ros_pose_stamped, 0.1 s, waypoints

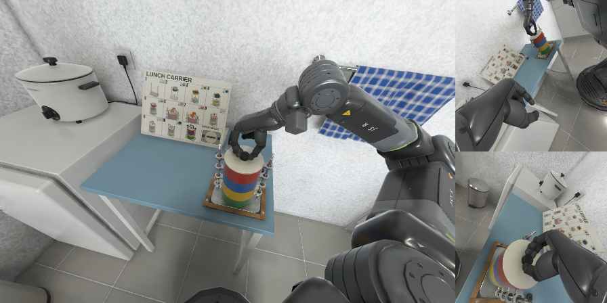R 368 -263 1006, 1 0 -100, 85 53 1, 18, tips 16 29 124, 24 61 125, 7 62 125, -10 43 56, -22 41 51. L 393 337 1102, 0 -1 -100, -25 97 -1, 5, tips 15 -32 124, 15 -62 126, 6 -43 74, -10 -40 66, -22 -39 59. Base. Head -31 35. Camera 142 -46 1283, 61 -43 -67, -52 -85 8
right_pose: {position: {x: 0.3678, y: -0.2631, z: 1.0063}, orientation: {x: 0.485, y: 0.875, z: 0.002, w: 0.002}}
right_gripper: {position: 0.0176}
right_thumb: {thumb_x: 0.0159, thumb_y: 0.0291, thumb_z: 0.1245}
right_index: {index_x: 0.0244, index_y: 0.0615, index_z: 0.1247}
right_middle: {middle_x: 0.0068, middle_y: 0.0618, middle_z: 0.1253}
right_ring: {ring_x: -0.0101, ring_y: 0.0433, ring_z: 0.0556}
right_little: {little_x: -0.0218, little_y: 0.0414, little_z: 0.0507}
left_pose: {position: {x: 0.3926, y: 0.3369, z: 1.1024}, orientation: {x: 0.128, y: -0.992, z: 0.004, w: 0.000}}
left_gripper: {position: 0.0054}
left_thumb: {thumb_x: 0.0154, thumb_y: -0.0322, thumb_z: 0.1244}
left_index: {index_x: 0.0153, index_y: -0.0617, index_z: 0.1258}
left_middle: {middle_x: 0.0063, middle_y: -0.0434, middle_z: 0.0745}
left_ring: {ring_x: -0.0097, ring_y: -0.0402, ring_z: 0.0659}
left_little: {little_x: -0.0216, little_y: -0.0394, little_z: 0.0595}
base: {forward: 0.0000, left: 0.0000, turn_left: 0.000}
head: {pan: -0.548, tilt: 0.604}

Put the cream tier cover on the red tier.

right_pose: {position: {x: 0.3680, y: -0.2632, z: 1.0059}, orientation: {x: 0.485, y: 0.875, z: 0.002, w: 0.002}}
right_gripper: {position: 0.0152}
right_thumb: {thumb_x: 0.0129, thumb_y: 0.0171, thumb_z: 0.1244}
right_index: {index_x: 0.0244, index_y: 0.0655, index_z: 0.1247}
right_middle: {middle_x: 0.0078, middle_y: 0.0658, middle_z: 0.1253}
right_ring: {ring_x: -0.0102, ring_y: 0.0436, ring_z: 0.0554}
right_little: {little_x: -0.0213, little_y: 0.0414, little_z: 0.0507}
left_pose: {position: {x: 0.3929, y: 0.3368, z: 1.1023}, orientation: {x: 0.128, y: -0.992, z: 0.003, w: 0.001}}
left_gripper: {position: 0.0056}
left_thumb: {thumb_x: 0.0152, thumb_y: -0.0317, thumb_z: 0.1245}
left_index: {index_x: 0.0153, index_y: -0.0616, index_z: 0.1258}
left_middle: {middle_x: 0.0061, middle_y: -0.0435, middle_z: 0.0744}
left_ring: {ring_x: -0.0098, ring_y: -0.0402, ring_z: 0.0666}
left_little: {little_x: -0.0212, little_y: -0.0387, little_z: 0.0597}
base: {forward: -0.0001, left: -0.0001, turn_left: 0.001}
head: {pan: -0.543, tilt: 0.604}
